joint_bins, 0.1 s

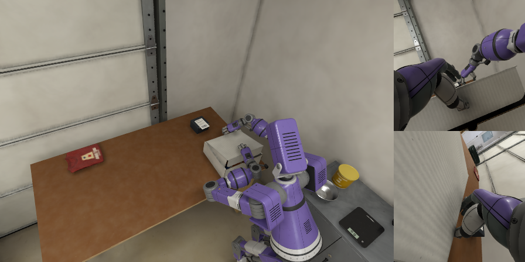R joints 89 31 -40 52 82 -66 -84, 701 -226 103, 42 -4 -91, 20 98 5, 45, tips 15 17 125, 21 76 126, 4 76 125, -12 76 122. L joints 84 16 -87 129 160 88 -90, 443 -131 190, 57 -42 -71, -75 10 -66, 63, tips 15 -8 125, 21 -86 126, 4 -86 125, -13 -87 121. Torso joints 407. Base. Camera -147 821 1390, 54 -46 -70, -59 -80 8

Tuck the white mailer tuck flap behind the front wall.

128 128 128 128 128 128 128 118 128 128 128 128 128 128 128 128 128 128 128 128 127 128 127 127 126 127 129 128 128 128 128 128 128 128 128 128 128 128 128 128 128 128 128 128
